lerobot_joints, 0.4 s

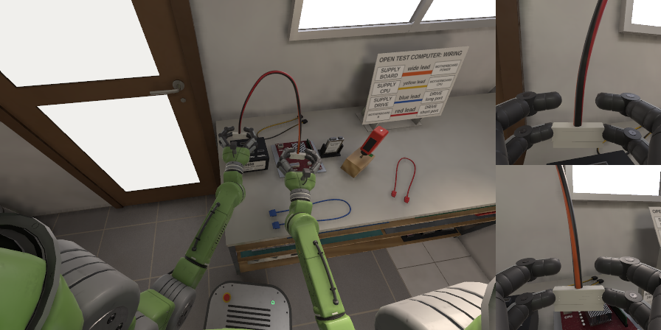R joints -18 -26 15 110 90 20 -13, 555 -125 1056, 99 0 12, 0 -100 0, 31, tips 18 -23 130, 18 23 130, -18 31 132, -18 -31 132. L joints -20 -15 24 90 89 24 -14, 635 87 1057, 99 1 12, 1 -100 0, 31, tips 18 23 131, 18 -24 130, -18 -32 132, -18 31 132. Torso joints 750. Base. Camera 105 7 1587, 58 5 -81, 9 -100 0
{"right_j1.pos": -17.8, "right_j2.pos": -26.1, "right_j3.pos": 14.9, "right_j4.pos": 110.3, "right_j5.pos": 90.5, "right_j6.pos": 20.5, "right_j7.pos": -13.2, "right_grip.pos": 24, "right_thumb_x.pos": 18.4, "right_thumb_y.pos": -23.5, "right_thumb_z.pos": 130.2, "right_index_x.pos": 18.4, "right_index_y.pos": 23.3, "right_index_z.pos": 130.4, "right_middle_x.pos": -18.4, "right_middle_y.pos": 31.3, "right_middle_z.pos": 131.9, "right_ring_x.pos": -18.4, "right_ring_y.pos": -31.5, "right_ring_z.pos": 131.9, "left_j1.pos": -20.3, "left_j2.pos": -15.2, "left_j3.pos": 24.3, "left_j4.pos": 90.3, "left_j5.pos": 89.1, "left_j6.pos": 23.8, "left_j7.pos": -14.1, "left_grip.pos": 25, "left_thumb_x.pos": 18.4, "left_thumb_y.pos": 23.3, "left_thumb_z.pos": 130.9, "left_index_x.pos": 18.4, "left_index_y.pos": -23.7, "left_index_z.pos": 130.2, "left_middle_x.pos": -18.4, "left_middle_y.pos": -31.6, "left_middle_z.pos": 132.2, "left_ring_x.pos": -18.4, "left_ring_y.pos": 31.3, "left_ring_z.pos": 131.8, "t1.pos": 749.9, "forward.pos": 0.0, "left.pos": 0.0, "turn_left.pos": 0.0}

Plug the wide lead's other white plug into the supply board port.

{"right_j1.pos": -17.8, "right_j2.pos": -26.1, "right_j3.pos": 14.9, "right_j4.pos": 110.4, "right_j5.pos": 90.4, "right_j6.pos": 20.4, "right_j7.pos": -13.1, "right_grip.pos": 24, "right_thumb_x.pos": 18.4, "right_thumb_y.pos": -23.4, "right_thumb_z.pos": 130.2, "right_index_x.pos": 18.4, "right_index_y.pos": 23.6, "right_index_z.pos": 130.3, "right_middle_x.pos": -18.4, "right_middle_y.pos": -3.0, "right_middle_z.pos": 113.3, "right_ring_x.pos": -18.4, "right_ring_y.pos": 3.3, "right_ring_z.pos": 112.3, "left_j1.pos": -20.3, "left_j2.pos": -15.2, "left_j3.pos": 24.3, "left_j4.pos": 90.3, "left_j5.pos": 89.2, "left_j6.pos": 23.8, "left_j7.pos": -14.1, "left_grip.pos": 25, "left_thumb_x.pos": 18.4, "left_thumb_y.pos": 23.6, "left_thumb_z.pos": 131.3, "left_index_x.pos": 18.4, "left_index_y.pos": -23.6, "left_index_z.pos": 130.3, "left_middle_x.pos": -18.4, "left_middle_y.pos": 3.5, "left_middle_z.pos": 113.3, "left_ring_x.pos": -18.4, "left_ring_y.pos": -3.5, "left_ring_z.pos": 113.2, "t1.pos": 749.9, "forward.pos": 3.0, "left.pos": -15.7, "turn_left.pos": 1.4}
